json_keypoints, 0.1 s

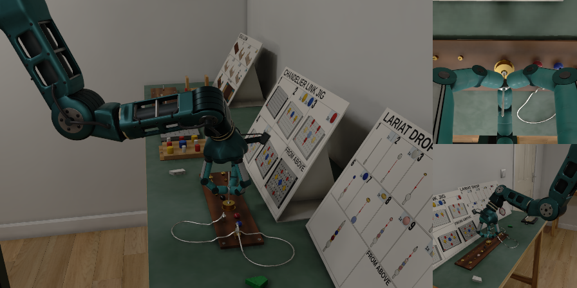R 509 -41 49, 9 1 -100, -49 -87 -5, 7, tips 0 -11 136, 10 6 136, -11 6 136. Camera 344 -913 505, 14 92 -35, 99 -16 -2
{"arm": {"points": [498.4, -42.2, 168.2, 516.1, -29.4, 49.3, 502.5, -53.2, 47.9], "thumb": [0.0, -11.4, 136.3], "index": [10.2, 5.9, 135.9], "middle": [-11.1, 6.4, 136.0]}}

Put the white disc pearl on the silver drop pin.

{"arm": {"points": [498.1, -42.1, 151.8, 514.3, -32.7, 32.8, 504.4, -50.0, 31.8], "thumb": [0.0, -8.5, 134.4], "index": [6.6, 4.1, 133.1], "middle": [-7.0, 4.4, 133.3]}}
